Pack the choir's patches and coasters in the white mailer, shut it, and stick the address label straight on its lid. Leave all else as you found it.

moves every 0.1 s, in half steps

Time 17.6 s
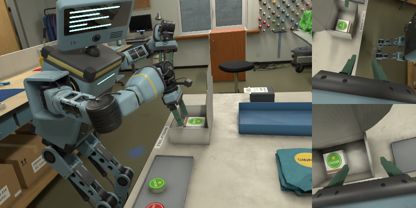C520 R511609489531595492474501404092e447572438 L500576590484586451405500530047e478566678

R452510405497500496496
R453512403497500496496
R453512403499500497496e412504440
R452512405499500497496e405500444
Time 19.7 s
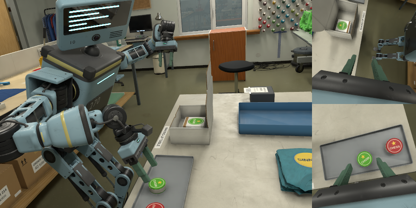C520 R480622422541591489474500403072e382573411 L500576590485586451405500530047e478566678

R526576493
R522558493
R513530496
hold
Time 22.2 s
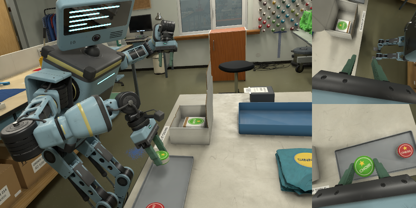C520 R490614434540591488471500404055e395574412 L500576590484586451405500530047e478566678

R543490595e587502514
R543492595500504500500e587496519
R541492594498504499500e588500526
R541490594498504499500
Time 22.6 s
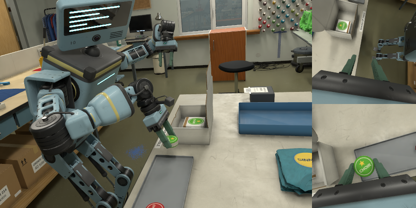C520 R499612454540591486468500405055e414574416 L500576590485586451405500530047e478566678

R541494594500504500500
R541492594500504500500
R543490595500506500500e589494551
R542490596e587490559
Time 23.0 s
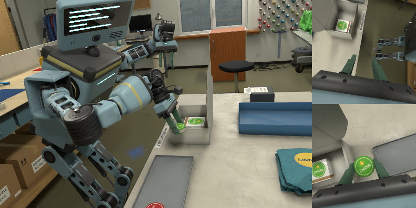C520 R508610475539591485464500407055e433574426 L500576590484586451405500530047e478566678

R541490594501504498500e581492565
R540490591501504498500e575492568
R537492585500504500500e566492568
R532494573500504500500e553492562
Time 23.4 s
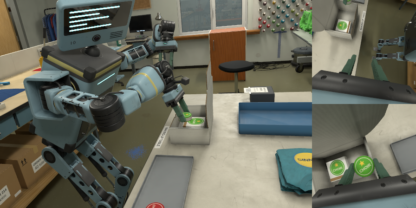C520 R516608494539591484462500408055e450573440 L500576590484586451405500530047e478566678

R523496551
R514498530
R507496513
hold
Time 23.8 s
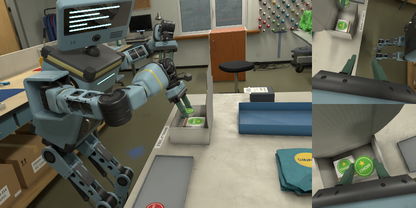C520 R519607500539591484461500408055e455572447 L500576590484586451405500530047e478566678

R500500500
hold
R500508500
R508540497500502500500
R516576495
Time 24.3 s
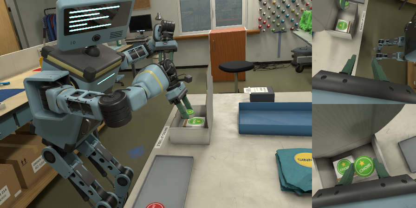C520 R520611500539591483460500408055e455574447 L500576590484586451405500530047e478566678

R520594492
R519590494e496542503
R511568497e498528504
R504544500500500500512
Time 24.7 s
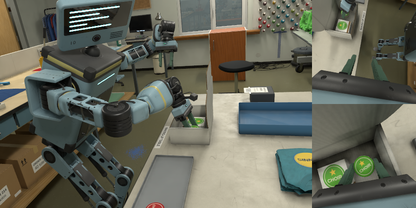C520 R523629499539591483460500408055e454583448 L500576590484586451405500530047e478566678

R499522502
hold
R500500500
hold
hold
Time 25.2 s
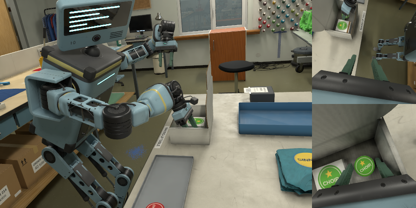C520 R524632499538591483460500408067e454584448 L500576590484586451405500530047e478566678

R489454503 L535510480500498500500
R479408505 L572520461
R475390500e499442488 L589526451502498501500
R475400496500498500479e496444487 L589526451
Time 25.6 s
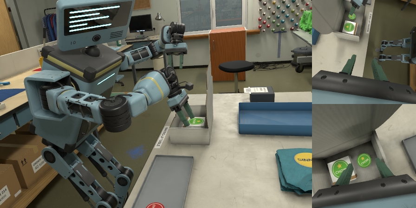C520 R519614499539591483460500408067e454577446 L514580582484586451404499529047e486568670

R481424485501484498500 L586524452
R484452474502472496500 L588524453499498497500
R489470460502466496500 L589524451
R490476454502462496500 L589524450501496498500
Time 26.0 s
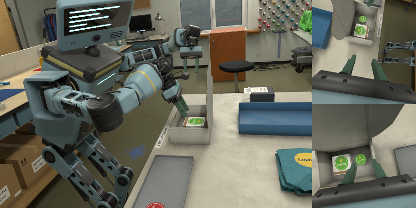C520 R516603493544590493480502402046e448571438 L533585572485586450404500528047e496570657

R490480454502462496500 L590524452
R489480456502462496500 L588522453
R489478456503462495500 L588522453
R488480453503462495500 L582520455500498500500
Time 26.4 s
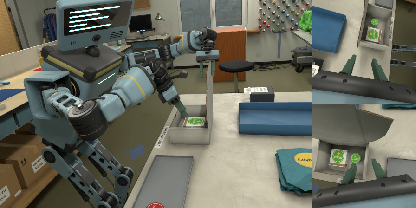C520 R513599483547588507509503400046e437572428 L552590562485586450404500528047e504569639

R488482453502462496500 L551514472
R487480455502462496500
R490480459502462496500 L504498502
R492480460502462496500e466496482
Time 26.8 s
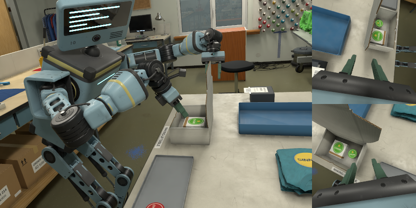C520 R511594473545586522537504407046e427573422 L556591560486586450404500527047e506569632

R495484461502462496500e472496485
R499486463503462495500
R503488468502462496500
R509486471502462496500 L500498500
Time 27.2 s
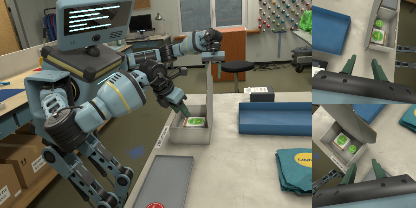C520 R511591466540585536562504422046e423573419 L556591559486586450404500527047e506569632

R517490473502462496500
R524492472503462495500
R533494476503462495500
R541498483500462496500
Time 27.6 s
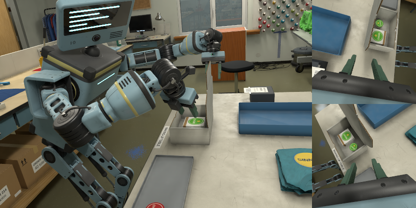C520 R517590460530583548582503443046e428573422 L556591559486586450404500527047e506569632

R547500488500464496500
R550502490500464496500
R546502490500466496500
R538502493502472496500
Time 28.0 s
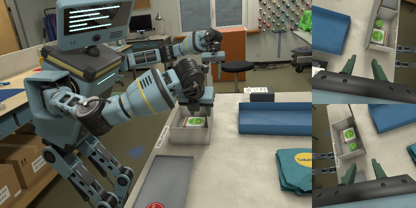C520 R527590458519581555594501466046e442571432 L556591559486586450404500527047e506569632

R528502494502480496500
R516502495499488497500
R508500497
hold
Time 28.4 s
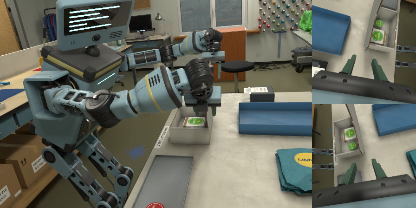C520 R530590458516581557596500474046e449568439 L556591559486586450404500527047e506569632

R500500500500500500500
hold
hold
R505512525 L491510477
R508526549500498500500 L484522453501498498500
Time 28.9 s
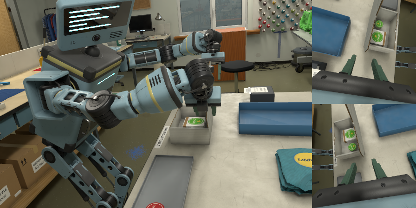C520 R530592461515581557597500474046e449569439 L555592556486586450404500527047e506569631

R512530556500498500500e504516505 L483526446
R511522544 L489522456
R505512525 L493512474
R502504510
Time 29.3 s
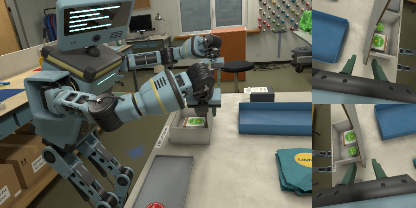C520 R532596469515581557597500474046e450572440 L553596549487586451403500526047e507571627

hold
R500500500500500500460 L500500500498500499460
R500500500500500500460 L500500500498500499460
R500500500500500500463 L499500502500500500460
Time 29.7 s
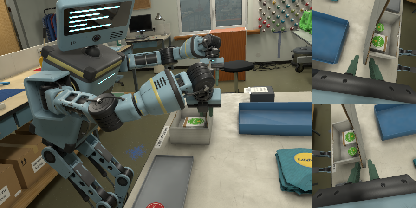C520 R532596469515581557597500474016e450572440 L553596548487586450403501526024e507572628

L500500500500500500469
hold
hold
L502500501500500500500
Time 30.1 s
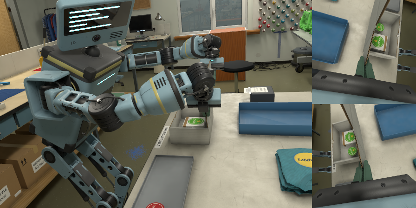C520 R532596469515581557597500474002e450572440 L553596549487586450403500526002e507572627

hold
hold
R493500501500516500500 L495500502500484500500
R487502504500530500500 L487500502500468500500
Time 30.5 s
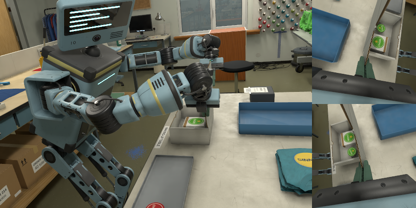C520 R531596469520581555594499467002e448573438 L552596549491586449402500518002e507572629

R483502507500536500500 L480500503498464499500e490500549
R483502507502538501500 L481498501498464499500
R484502510501538503500 L482498500499464502500
R486502510501536503500 L483498498499462502500
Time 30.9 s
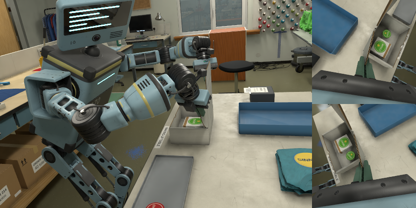C520 R528596471535581548581499442002e439576430 L548596549505586449400500491002e504572638

R485502512502536501500 L483498498500462500500
R486502513500536500500 L484498496498462499500
R488500514499536502500 L483498493497462501500
R490500515501536503500e485492490 L484498492499462502500
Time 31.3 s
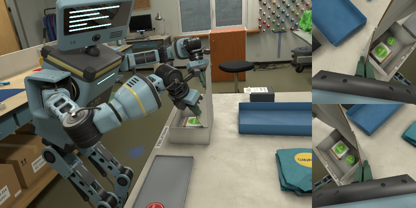C520 R525596473547581537562499422002e433576425 L545597548519586452407500463002e503571642

R489502517501538503500e489488492 L485498490500464500500
R489500517500538500500 L483498489498464499500
R492500516500536500500 L483498489498464499500
R493500517501536503500 L486498488499464502500
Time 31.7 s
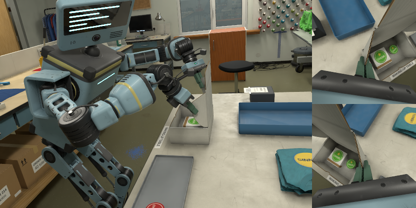C520 R523596477555580522538499408002e431575424 L541597547532585459421501439002e503569642

R495502518501536503500 L487498486499464502500
R497500519499536502500 L488498485500464500500
R497500519500536500500 L488498485498464499500e508486472
R499500520500536500500 L488498485498464499500e508482468
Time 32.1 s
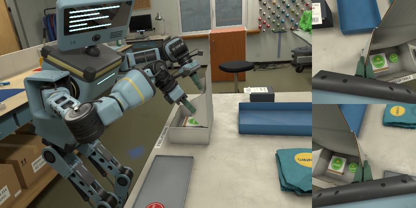C520 R522596480559580506510500401002e434573426 L539597544542585469441500419002e505567636

R499500520499536502500e528486519 L489496483500464500500
R501500519499534502500 L490496481500464500500
R501500519499534502500 L492498480500464500500
R503502520500536500500 L492498480498466499500
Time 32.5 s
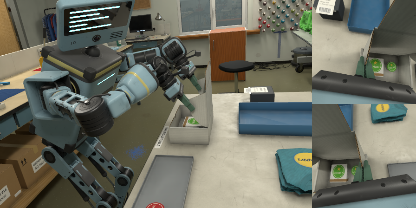C520 R522596484559580490483500401002e441571432 L537597541549586483466501406002e507564627

R499504520499534493500 L489502483495468493500
R494510520497530485500 L485506485494470486500
R489514517495520479500 L480512490491478477500
R484518514493510474500 L478514495490488472500
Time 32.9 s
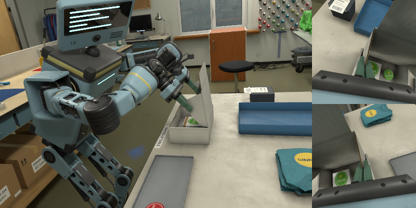C520 R520598487565572476463502407002e446572436 L534599539562578490486499401002e507565621

R481522510492504471500e489520490 L478518500491496470500
R482524509492500469500e489522492 L479518501492502469500
R485524508491498470500 L481520501492502469500
R485526508491498470500 L481522501493502469500e501516498
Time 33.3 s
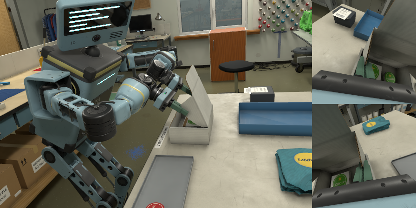C520 R517602489580553471463505407002e443577434 L530603540579560486487495401002e507569622

R486526506491498470500 L484522501493502469500e501504494
R486528506491498470500 L485524499493504469500e501494489
R489528503490494472500 L487524500494506468500e501490485
R490530502488492471500 L486526502497510467500e500480478
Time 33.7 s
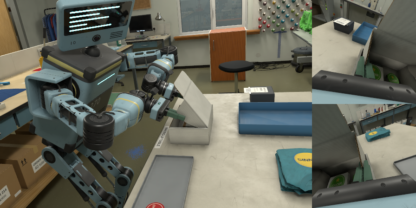C520 R514607489590530469465506406002e441585433 L527608541590539482483493402002e508569620

R491528500486490475500 L488524501500510470500e496438455
R493526501486490479500 L489522499502510474500e489398422
R496520500490492486500 L496516500503510481500e479402419
R498512504492494494500 L500508500501506489500e485446451
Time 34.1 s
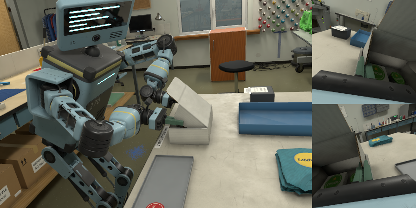C520 R512611488595513471470504405002e438590432 L526612542595522477478497403002e506553606

R500506504 L503500499502504496500e495482488
Le498494499
R503504504499496502500
hold
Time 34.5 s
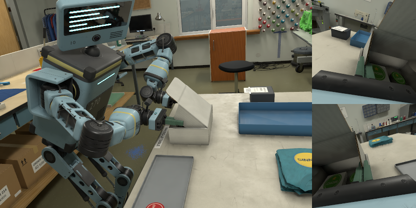C520 R512611488595513471471503404002e438590432 L526612542595522477477497403002e505551605

hold
L500498496502502501518
hold
R501504503 L501500498
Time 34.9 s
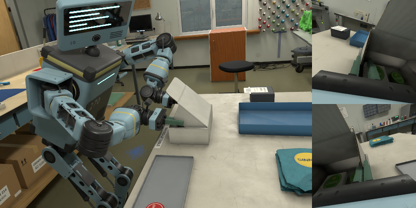C520 R512611489595513472471503404002e438590432 L526612541595523477477497403020e505550605

hold
L497500501501500498500
L478502507501492498500
L458504512500486500500e498518465
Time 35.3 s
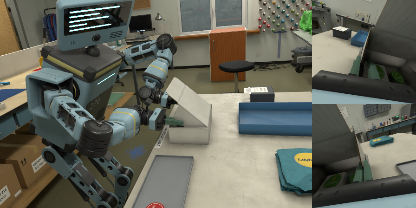C520 R512612489595513473472503404002e438590432 L523613543595522480480498402020e505551603

L448504513499484502500e493512453
L454498519501484503480e489490456
L477486544503484515500e489452503
L501464564505486525500e490426562
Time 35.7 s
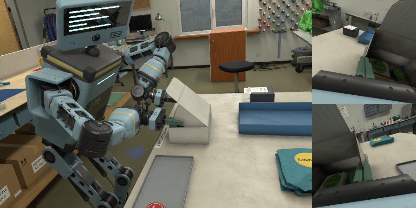C520 R512612489595514473473503404002e438590432 L515611550595530491492498400000e503548598

L509438552506494532500e483416602
L508414524506502532500e478422619
L505402507506508532500e471440616
L506400501506508532500e469456603
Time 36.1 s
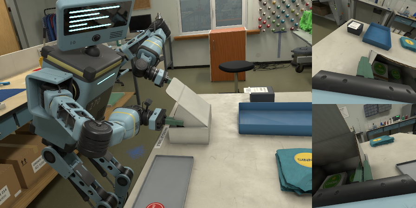C520 R512612489595513473473503404002e438590432 L517592555585552491490500401000e498532621

L505402491504510531500e478484577
L500406478504512531500e488496545
L497422453506514532500e495490502
L492442428507516531500e497482462
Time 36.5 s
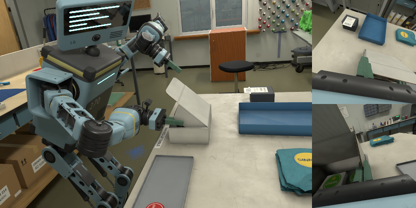C520 R512612489595513473472503404002e437590432 L516573548569571486480500402000e495529631

L489470409505514521500e501484428
L485492400502510513500e504490410
L482510396501504507500e504498398
L480522399500502504500e498502400
